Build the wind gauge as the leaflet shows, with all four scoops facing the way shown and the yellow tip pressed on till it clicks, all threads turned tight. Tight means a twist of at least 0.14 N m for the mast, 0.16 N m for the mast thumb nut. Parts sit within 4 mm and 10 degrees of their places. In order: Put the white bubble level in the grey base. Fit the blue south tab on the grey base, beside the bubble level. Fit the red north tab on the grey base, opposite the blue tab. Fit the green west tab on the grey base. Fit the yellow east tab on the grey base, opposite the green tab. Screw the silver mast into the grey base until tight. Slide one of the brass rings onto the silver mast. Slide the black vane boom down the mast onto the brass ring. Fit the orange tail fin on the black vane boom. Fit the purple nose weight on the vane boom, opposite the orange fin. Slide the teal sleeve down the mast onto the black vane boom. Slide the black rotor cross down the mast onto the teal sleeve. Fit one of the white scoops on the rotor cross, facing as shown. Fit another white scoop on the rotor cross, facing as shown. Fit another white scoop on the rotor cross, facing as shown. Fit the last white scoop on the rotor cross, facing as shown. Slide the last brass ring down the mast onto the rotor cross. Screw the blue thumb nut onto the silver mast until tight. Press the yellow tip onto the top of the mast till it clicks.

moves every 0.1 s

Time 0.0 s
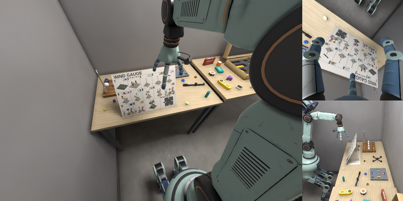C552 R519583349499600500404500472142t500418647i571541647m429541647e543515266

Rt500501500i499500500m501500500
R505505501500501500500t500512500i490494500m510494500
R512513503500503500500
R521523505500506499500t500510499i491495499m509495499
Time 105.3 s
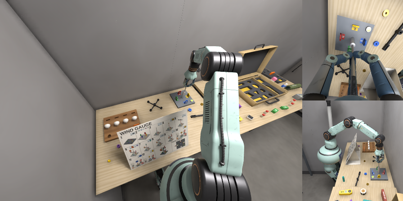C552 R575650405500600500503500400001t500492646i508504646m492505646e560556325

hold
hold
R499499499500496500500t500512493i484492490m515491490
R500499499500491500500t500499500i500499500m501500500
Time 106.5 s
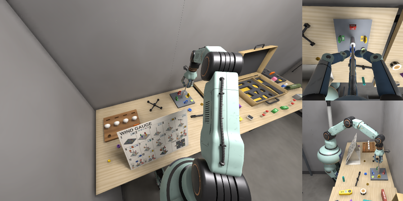C552 R575650404500600500600500493014t500485646i513507646m487508646e560556325

R500500500500443500500
R500500500499442500500
R500500500499443500500
R500500500500442501500
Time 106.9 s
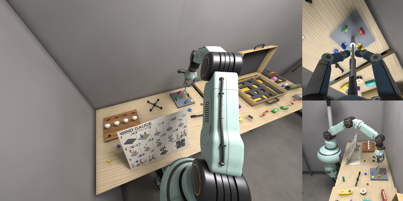C552 R575650404500600500570500572014t500485646i513507647m487508646e560556325

R500500500500442501500
R500500500500442500500
R500500500500442500500
R500500500500442500500
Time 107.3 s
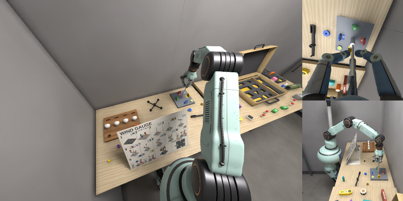C552 R575649404500600500490500599014t500485646i513507647m487508646e560556325

R500500500499443500500
R500500500499443500500
R500500500500442500500
R500500500500442500500
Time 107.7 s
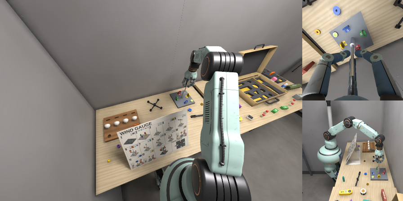C552 R575650404500600500424500565014t500485646i513507647m487508646e560556325

R500500500500442500500
R500500500500443500500
R500500500500443500500
R500500500499442500500
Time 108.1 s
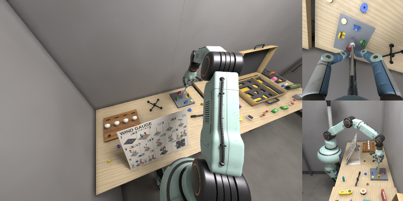C552 R575650404500600500404500473014t500485646i513507647m487508646e560556325

R500500500499442500500
R500500500500444500500
R500500500500451501500
R500500500500461500500
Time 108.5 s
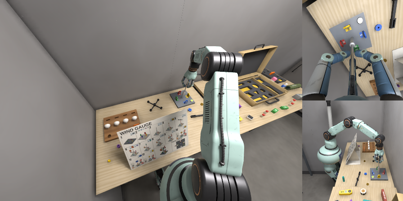C552 R575649404500600500445500417014t500485646i513507647m487508646e560556325

R500500500500478500500
R500500500500493500500
R500500500500499500500
hold
Rt500504500i496498500m504498500
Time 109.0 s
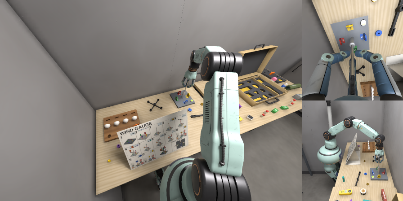C552 R575650404500600500462500407014t500485646i513507647m487508646e560556325

hold
Rt500504500i495498500m504497500
Rt500504500i495497500m504497500
Rt500499500i495497500m504497500
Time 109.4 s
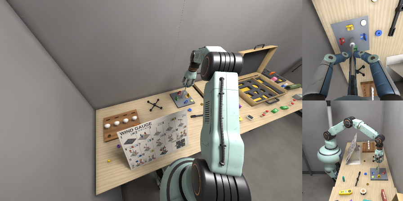C552 R575649404500600500462500408005t500489647i509505648m491505647e560556325

Rt500504498i494497497m505497497
Rt500513493i483490488m516491489
Rt500522487i474485478m525486479
Rt500524485i472484475m527484476
Rt500523485
Ri473483476m526484477
Rm526484478
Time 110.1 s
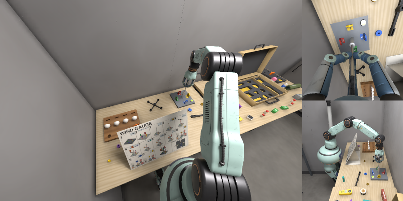C552 R575650404500600500462500408001t500490646i506505646m493504646e560556325

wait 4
R500498501
hold
hold
R500498500500517500500
R500499501500535500500
R500499501501547500500i474482476m525483478
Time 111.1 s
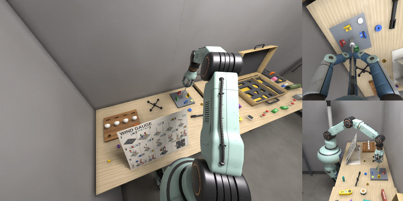C552 R575650404500600500439500420001t500490646i507505646m494505646e560557325

R500498501501554500500
R500498501500558500500
R500499500500558499500
R500499500500558499500
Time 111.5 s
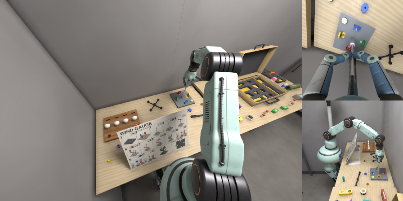C552 R575650405500600500402500481001t500490646i507505646m493504646e560556325

R500498500500559500500
R501498500500559500500
R500499500500558500500
R500499500501558500500
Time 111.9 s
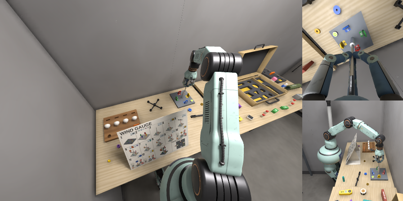C552 R575650405500600500430500572001t500490646i507504646m493504646e560557325

R500498499501558499500
R500498499500557500500
R500499500500558500500
R500499499500559500500
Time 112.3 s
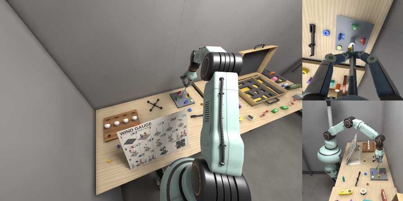C552 R575650405500600500511500599001t500490646i507504646m493504646e560557325

R499498499500559500500
R499499500500559500500
R499499500500558500500
R499498499500558499500
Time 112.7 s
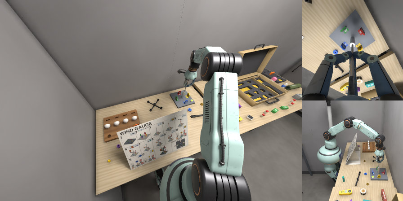C552 R575650405500600500577500564001t500490646i507504646m493504646e560557325

R499498500500558499500
R499499500501558500500
R499499500501558500500i474481477m525482478
R499498500500558500500
